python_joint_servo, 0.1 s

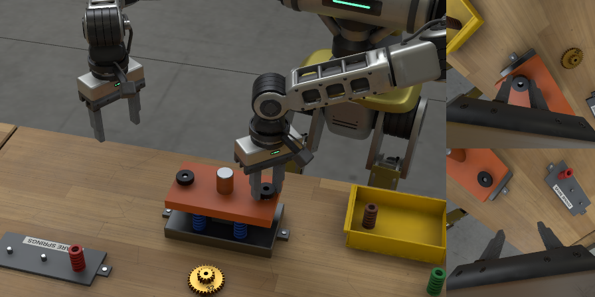R joints 91 56 -78 88 -90 103 147, 480 -327 201, 0 0 -100, 91 -42 0, 68. L joints 106 2 -113 79 -69 71 120, 448 -42 118, 0 0 -100, 76 -65 0, 33. Torso joints 386. Base. Camera 1308 253 972, -70 -31 -64, -40 92 -1
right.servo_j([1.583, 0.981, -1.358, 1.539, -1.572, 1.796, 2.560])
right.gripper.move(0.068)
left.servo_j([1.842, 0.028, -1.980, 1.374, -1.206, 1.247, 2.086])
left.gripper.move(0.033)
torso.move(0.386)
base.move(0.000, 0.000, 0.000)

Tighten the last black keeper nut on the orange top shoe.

left.servo_j([1.841, 0.029, -1.978, 1.375, -1.208, 1.248, 2.073])
left.gripper.move(0.023)
